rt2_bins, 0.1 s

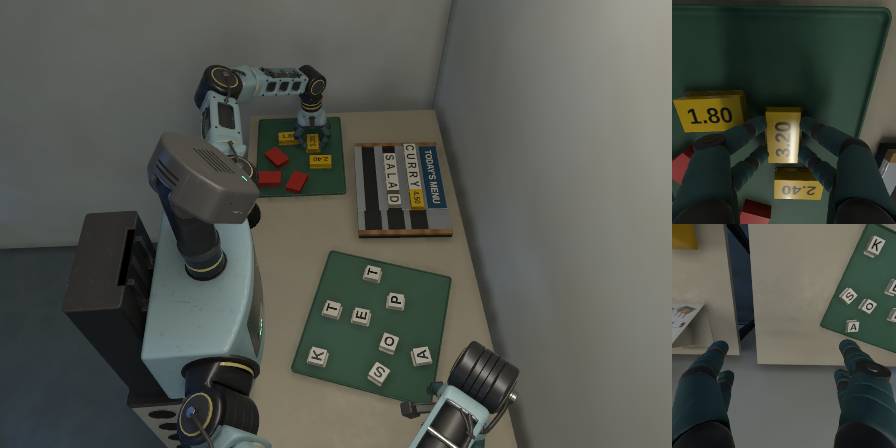R 427 -261 302, 0 0 -100, 0 100 0, 112, tips 19 -66 131, 19 66 131, -19 66 131, -19 -66 131. L 253 687 25, 0 0 -100, 100 -3 0, 30, tips 19 22 131, 19 -24 131, -19 -24 131, -19 22 131. Base. Camera 225 -491 1162, 5 60 -80, 100 -8 0

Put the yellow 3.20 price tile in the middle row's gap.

0 128 128 128 128 128 128 0 128 128 128 128 128 128 128 128 128 128 128 128 127 128 135 128 128 128 220 128 128 128 128 128 128 128 128 128 128 128 128 128 128 128
